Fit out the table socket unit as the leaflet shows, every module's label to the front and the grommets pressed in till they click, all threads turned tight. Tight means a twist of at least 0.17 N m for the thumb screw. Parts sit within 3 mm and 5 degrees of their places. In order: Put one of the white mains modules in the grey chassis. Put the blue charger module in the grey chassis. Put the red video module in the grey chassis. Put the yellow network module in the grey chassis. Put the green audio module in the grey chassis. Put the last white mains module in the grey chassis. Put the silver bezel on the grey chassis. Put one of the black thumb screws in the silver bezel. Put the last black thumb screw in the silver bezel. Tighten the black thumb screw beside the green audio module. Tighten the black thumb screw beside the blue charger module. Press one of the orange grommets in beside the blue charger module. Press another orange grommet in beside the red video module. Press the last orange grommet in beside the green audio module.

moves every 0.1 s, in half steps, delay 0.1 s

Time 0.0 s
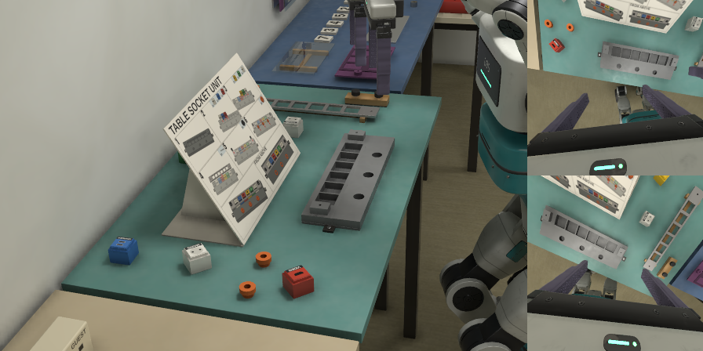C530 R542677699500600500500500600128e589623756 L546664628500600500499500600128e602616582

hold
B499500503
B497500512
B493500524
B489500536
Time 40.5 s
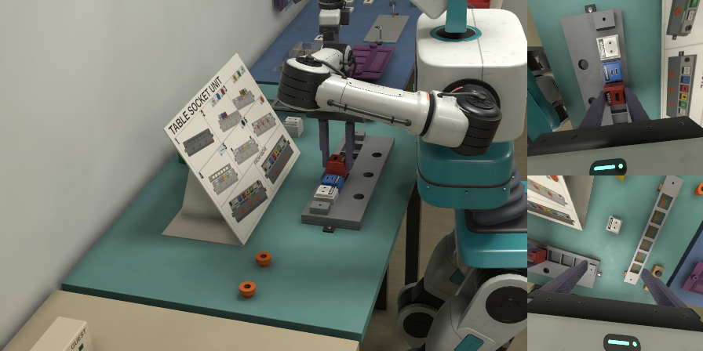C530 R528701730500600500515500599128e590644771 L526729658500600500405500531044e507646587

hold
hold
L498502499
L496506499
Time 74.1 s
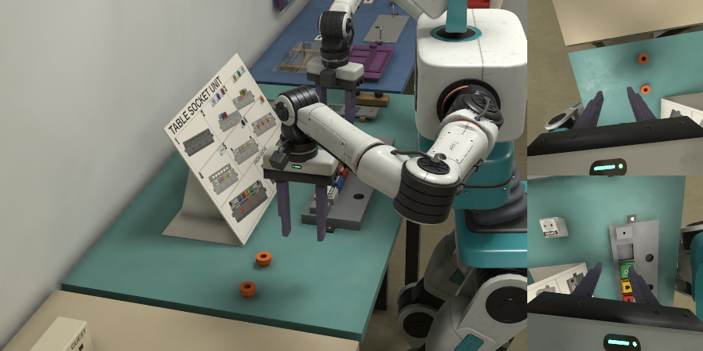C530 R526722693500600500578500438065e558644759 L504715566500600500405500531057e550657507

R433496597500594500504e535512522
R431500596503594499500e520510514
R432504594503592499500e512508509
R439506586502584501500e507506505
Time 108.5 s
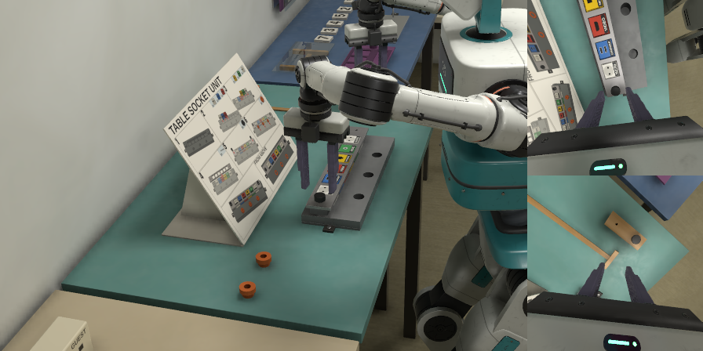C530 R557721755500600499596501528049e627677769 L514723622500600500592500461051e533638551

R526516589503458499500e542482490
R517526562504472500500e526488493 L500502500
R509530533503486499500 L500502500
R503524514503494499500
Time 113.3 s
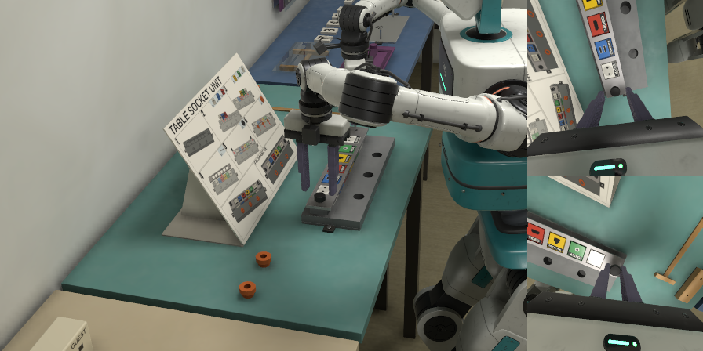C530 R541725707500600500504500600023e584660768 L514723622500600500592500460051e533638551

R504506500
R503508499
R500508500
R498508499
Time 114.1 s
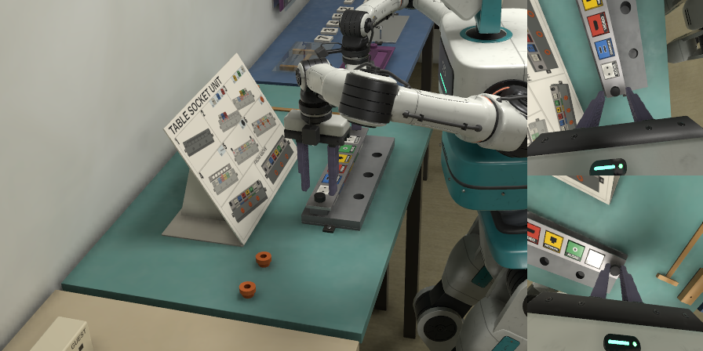C530 R541728706500600500504500600023e584661768 L514723622500600500592500460051e533638551

R500506500
R500506500
R500504500
hold
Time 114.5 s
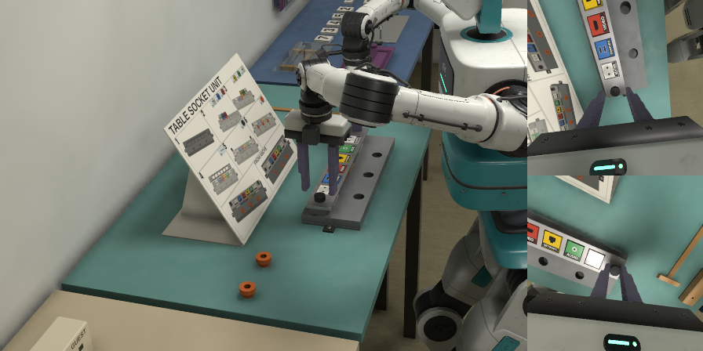C530 R541729706500600500504500600023e584662768 L514723622500600500592500460051e533638551

hold
R500504500500524500500
R500504500500552500500
R499504502500578500500
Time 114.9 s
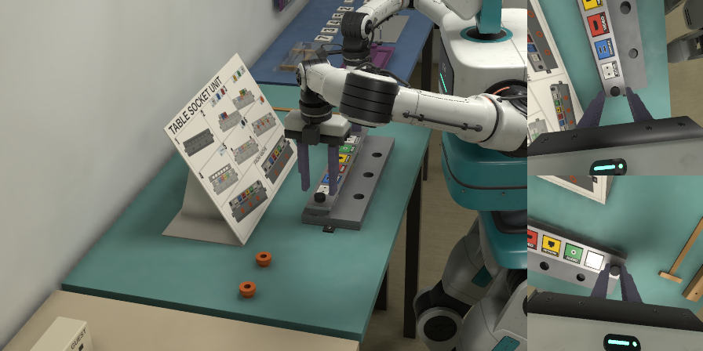C530 R541729706500600500517500599023e584662768 L514723622500600500592500460051e533638551

R499504502500596500500
R499504502500606500500e499494497
R500504500500606500500
R500504500500606500500
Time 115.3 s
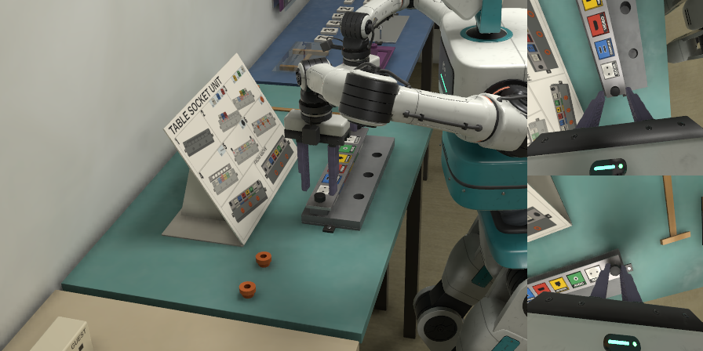C530 R541729706500600500577500564023e584662768 L514723622500600500592500460051e533638551

R499504502500606500500
R499504502500606500500
R499504502500608500500
R499504502500608500500e502496501
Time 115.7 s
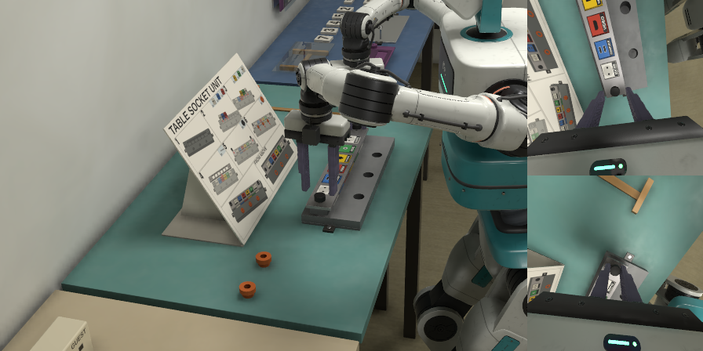C530 R541729706500600500600500490023e584662768 L514723622500600500592500460051e533638551

R500504500500606500500
R500504500500606500500
R500504500500606500500
R500504500500606500500e500496500
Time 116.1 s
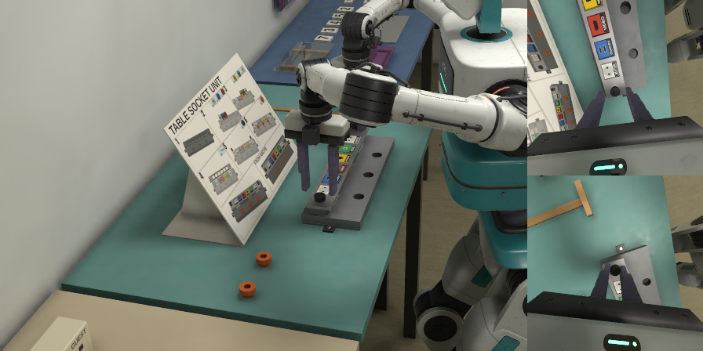C530 R541729706500600500554500416023e584662768 L514723622500600500592500460051e533638551

R500504500500608500500
R500504500500608500500
R500504500500606500500
R500504500500606500500
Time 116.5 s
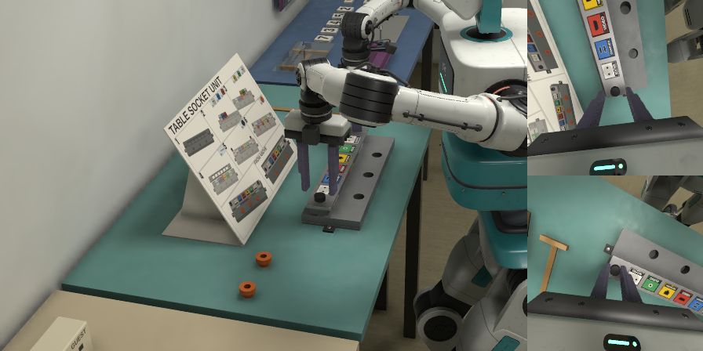C530 R541729706500600500488500401023e584661768 L514723622500600500592500460051e533638551

R500504500500604500500e500498500
R500504500500586500500
R500504500500564500511
R500504500500536500500
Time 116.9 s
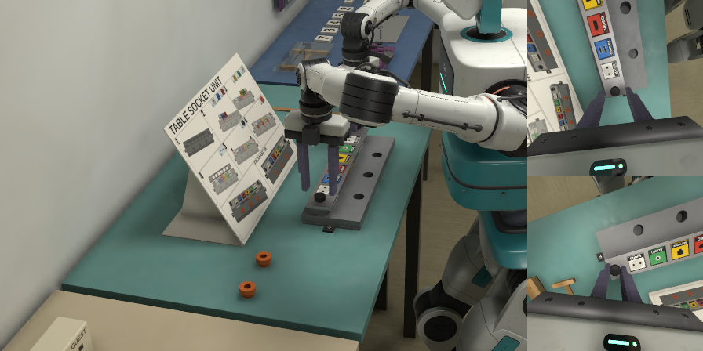C530 R541729706500600500424500435023e584661768 L514723622500600500592500460051e533638551

R500504500500514500500
hold
hold
hold
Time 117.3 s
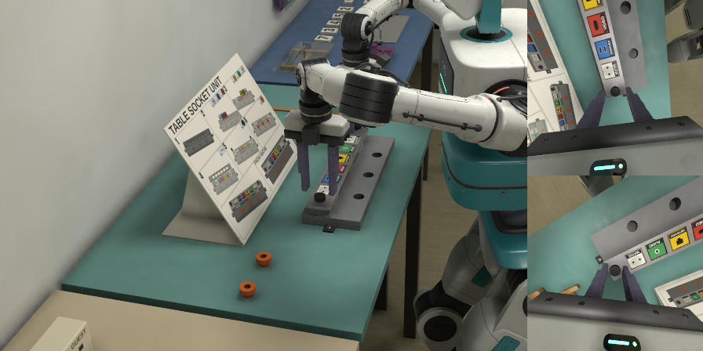C530 R541730706500600500420500440034e584661768 L514723622500600500592500460051e533638551

hold
hold
R500500500500474500500
R500500500500444500500
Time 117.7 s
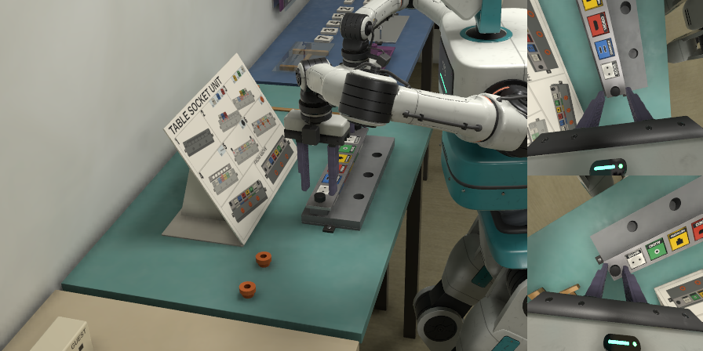C530 R541730706500600500422500438034e584661768 L514723622500600500592500460051e533638551

R500500500500416500500e502494501
R500500500500396500500
R500500500500386500500
R500500500500384500500
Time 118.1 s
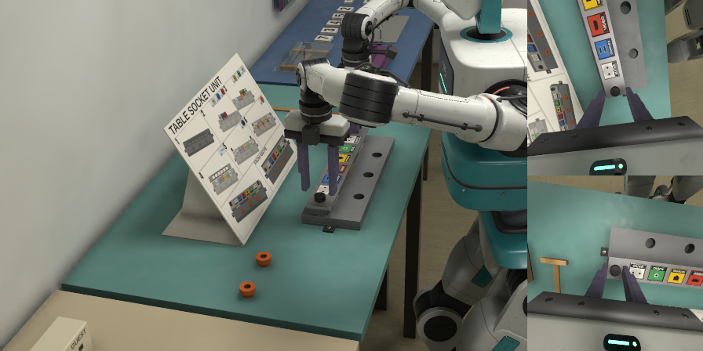C530 R541730706500600500478500402034e584661768 L514723622500600500592500460051e533638551

R500500500500386500500
R500500500500386500500
R500500500500384500500e502498501
R500500500500384500500
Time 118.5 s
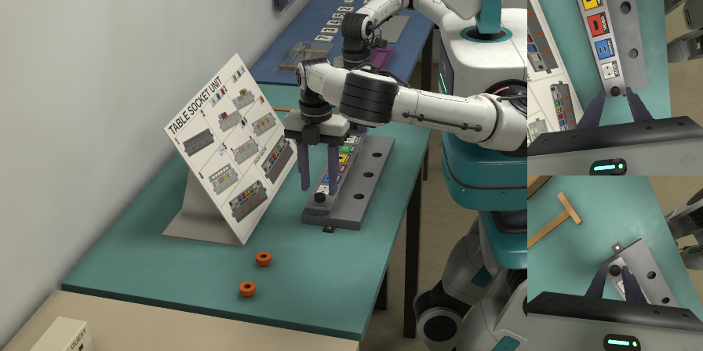C530 R541730706500600500569500427034e584662768 L514723622500600500592500460051e533638551

R500500500500386500500
R500502500500386500500
R500500500500386500500e499496497
R500500500501386498500
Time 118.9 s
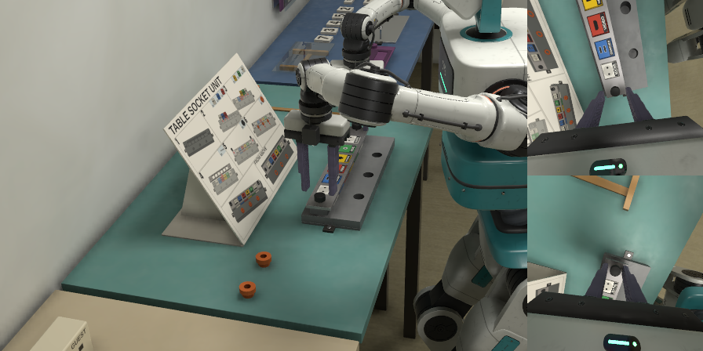C530 R541730706500600500600500494034e584662768 L514723622500600500592500460051e533638551

R500500500500384500500
R500500500500384500500
R500500500500386500500
R500500500500386500500e499494497
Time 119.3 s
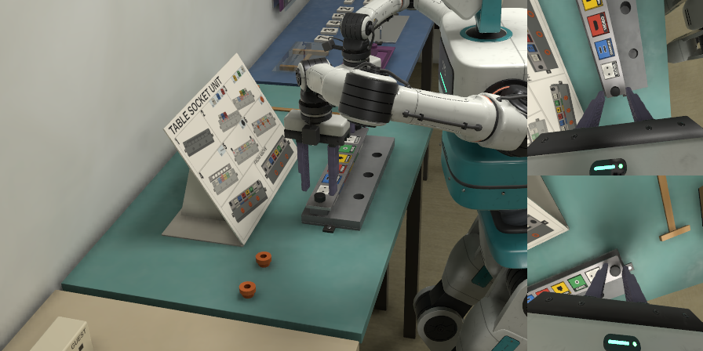C530 R541730706500600500560500580034e584662768 L514723622500600500592500460051e533638551

R499500502500386500500
R500500500500384500500
R500500500500384500500
R500500500502388501500
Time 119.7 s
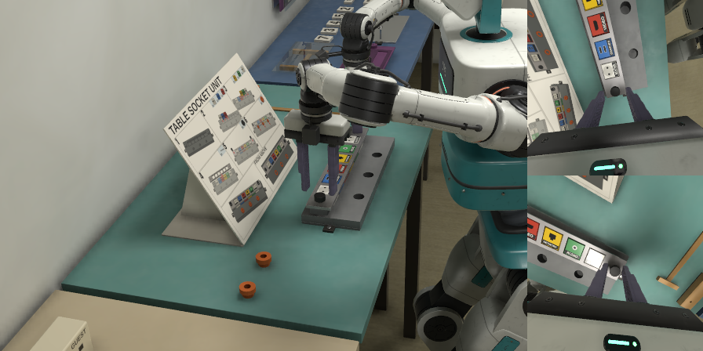C530 R541730706500600499489501599034e585662768 L514723622500600500592500460051e533638551

R500500500502408501500
R500500500500432500500
R500500500500462500500e502492501
hold
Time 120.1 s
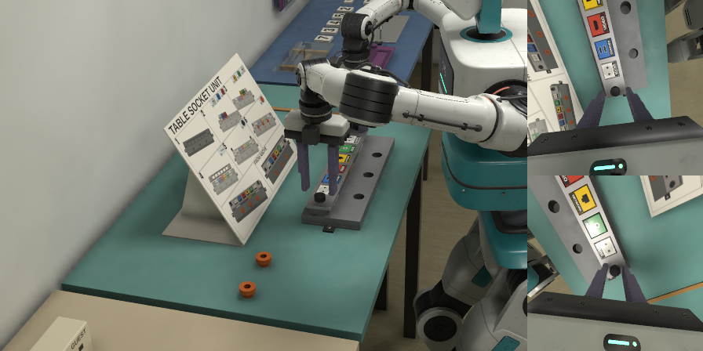C530 R541730706500600500433500574034e584663768 L514723622500600500592500460051e533638551

R500500500500498500500
hold
hold
R500498500 L500506500
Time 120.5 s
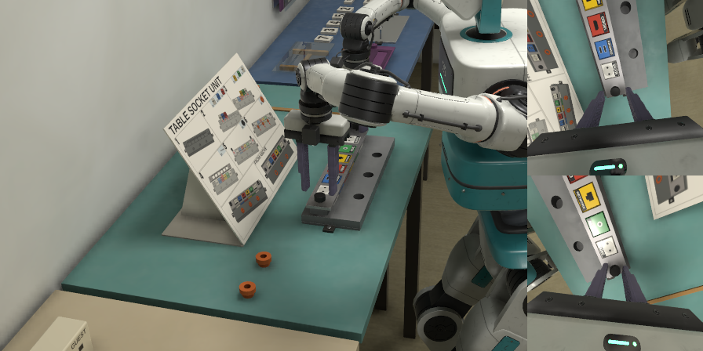C530 R541730706500600500431500573034e584662768 L514723622500600500592500460051e533638551

R500496500 L499512502499500502500
R500496500 L501520503
L502522501
L500520500
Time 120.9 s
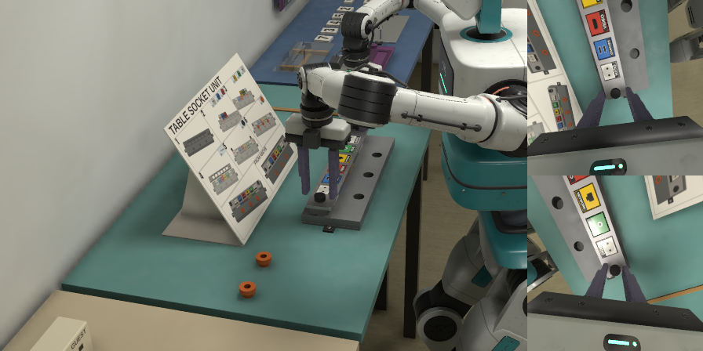C530 R541729706500600500431500573034e584661768 L514727622500600500592500460051e532639552

R500500500500500500466 L498512499500500500460
L500506500500500500460
L500502500500500500460
Le502494501
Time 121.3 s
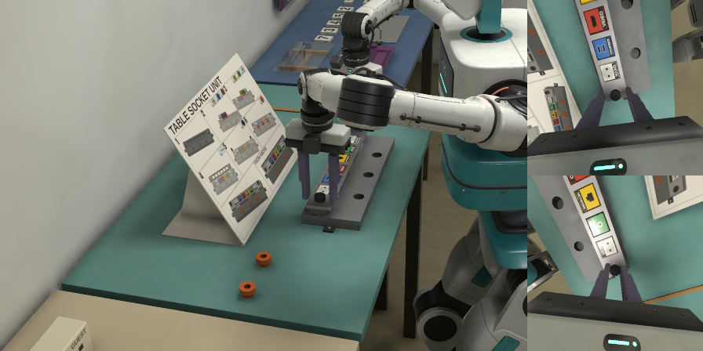C530 R541729706500600500431500573023e584661768 L514729622500600500592500460040e532640552

L500500500500500500471
hold
hold
hold
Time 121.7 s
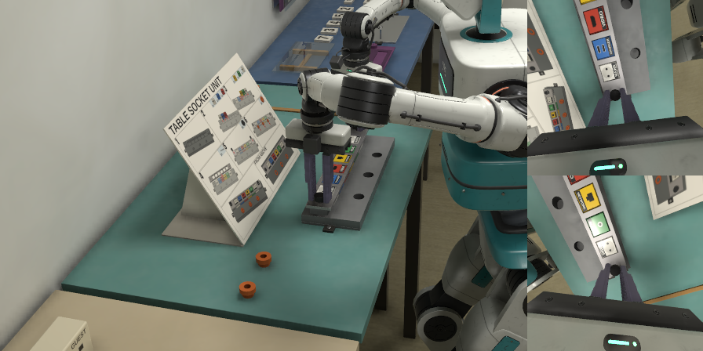C530 R541729706500600500431500573023e584661768 L514729622500600500592500460023e532640553

R500500500500526500500 L500500500502526501500
R500500500500556500500 L500500500502556501500
R500500500500582500500 L499500502500582500500
R500500500500600500500 L499500502500600500500
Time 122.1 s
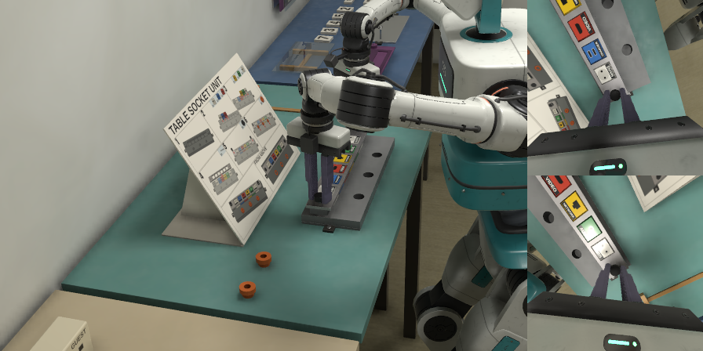C530 R541729706500600500454500589023e584662768 L514729622500600500577500436023e532641552

R500500500500610500500 L497500501502610501500
R500500500500612500500e500494500 L497500501500612500500e498512495
R500500500500612500500 L497500501500612500500
R500500500500612500500 L497500503502612501500
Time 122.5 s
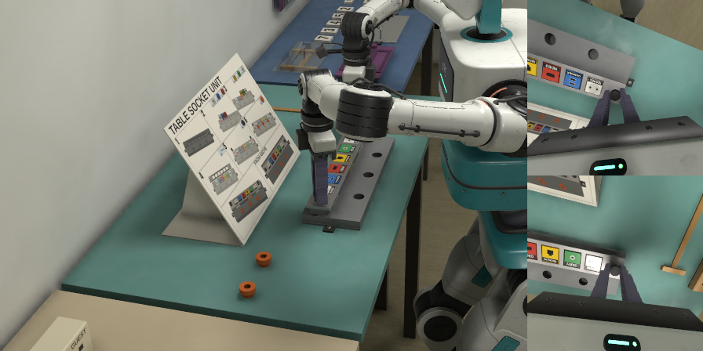C530 R541729706500600500544500590023e584661768 L514729622500600500495500400023e531645550

R500500500500612500500 L499500504500612500500
R500500500500612500500 L499500504500612500500
R500500500500612500500e500494500 L499500504502612501500e498510499
R500500500500612500500 L499500504502612501500
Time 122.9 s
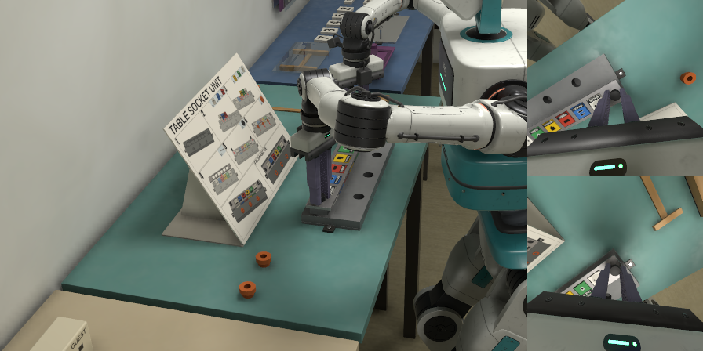C530 R541729706500600500593500537023e584662768 L514729621500600500429500429023e530648550

R500500500500612500500 L499500504500612500500
R500500500500612500500 L500500506501612498500
R500500500500612500500 L500500506503612499500
R500500500500612500500e502496501 L500500504503614499500e498508499
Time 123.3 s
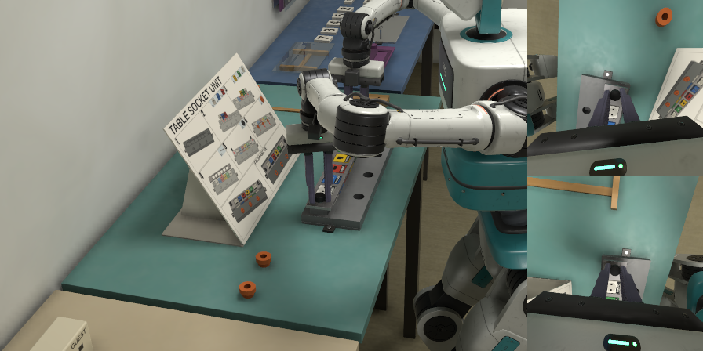C530 R541729706500600500584500446023e584662768 L514729621500600499401500516023e529652549

R500500500500612500500 L500500504501614498500
R500500500500612500500 L502500505501612498500
R500500500500612500500 L502500505501612498500
R500500500500612500500e500498500 L502500505501612498500
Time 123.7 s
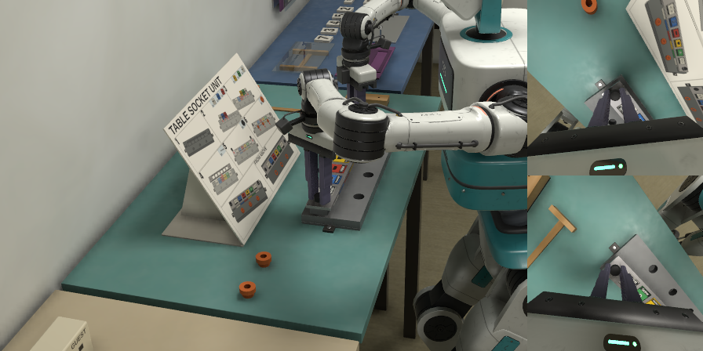C530 R541729706500600500525500403023e584661768 L514729621499600499438500579023e529653549

R500500500500612500500 L503500503501612498500
R500500500500612500500 L503500503501612498500
R500500500500612500500e502496501 L503500503499612497500e498502506
R500500500500612500500 L503500503498612499500
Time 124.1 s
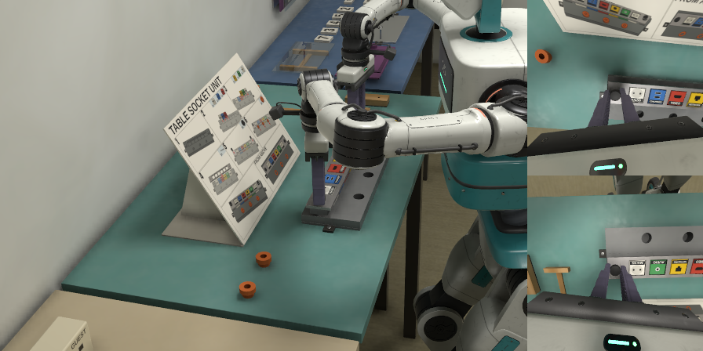C530 R541729706500600500444500417023e584661768 L514729622500600500518500598023e529656548

R500500500500612500500 L503500503498612499500
R500500500500610500500 L502502501500610500500
R500500500500592500500 L502500501500592500500
R500500500500568500511e502494501 L502500501500568500511
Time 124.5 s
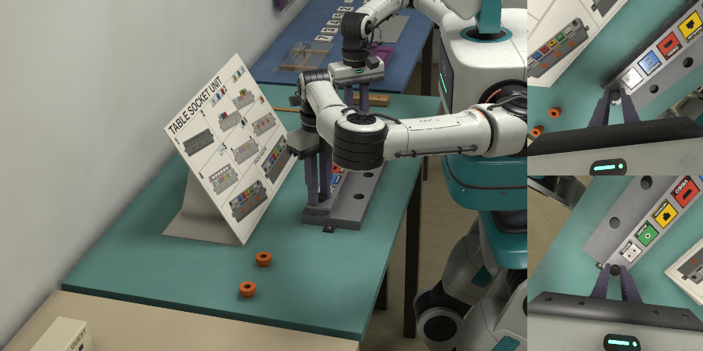C530 R541729706500600500401500484023e584661768 L514729622500600500584500554023e529657548

R500500500500536500500 L502500501500538500500
R500500500500512500500
hold
hold
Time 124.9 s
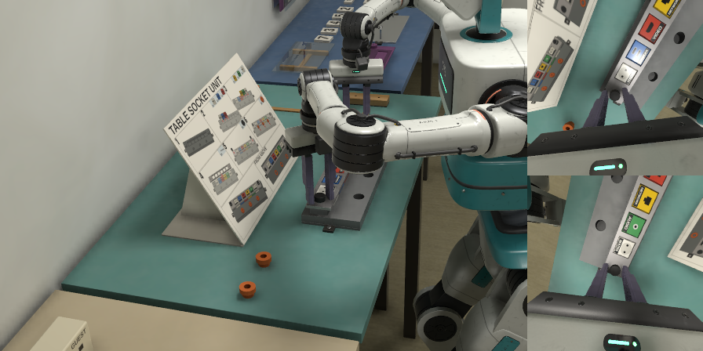C530 R541729706500600500400500508034e584660768 L514729622500600500595500532034e529658548

hold
hold
hold
R500500500500476500500 L500500500500474500500
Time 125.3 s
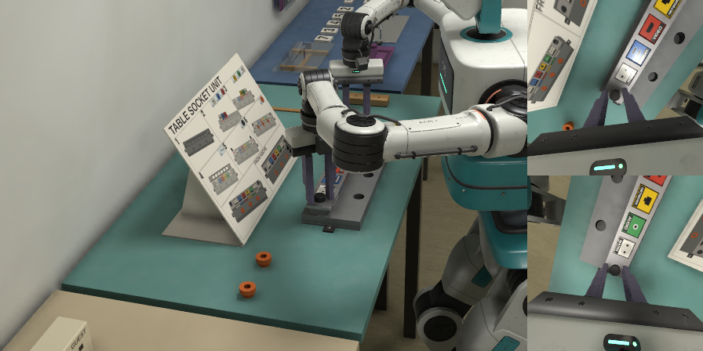C530 R541729706500600500400500507034e584660768 L514729622500600500594500533034e529658548

R500500500500448500500 L500500500500444500500e500488504
R500500500500422500500 L500500500500418500500
R500500500500402500500 L500500500500400500500
R500500500500394500500 L500500500500390500500
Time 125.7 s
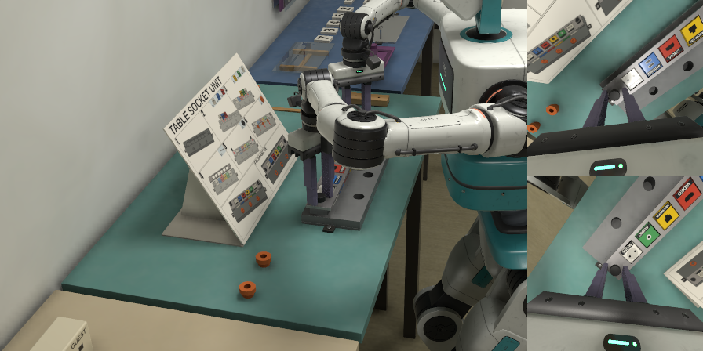C530 R541729706500600500411500454034e584661768 L514729622500600500561500579034e529656549

R500500500500394500500e500496500 L500500500500388500500
R500500500499394502500 L500500500500388500500
R500500500499394502500 L500500500500388500500
R500500500500394500500 L500502500500388500500e502486501
